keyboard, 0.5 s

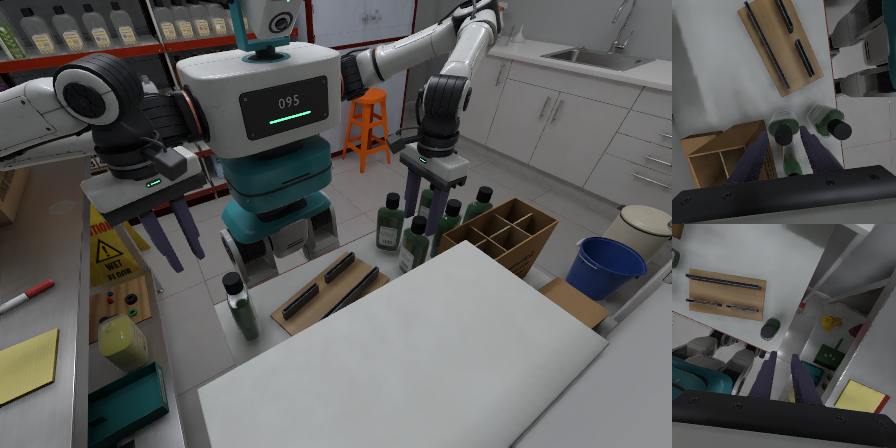R -251 352 335, 0 100 0, -67 0 -74, 26. L 171 419 495, 0 100 0, -48 0 88, 58. Base. Camera 586, -1 65 76, 100 2 0

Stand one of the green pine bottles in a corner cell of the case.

L> f8 x31
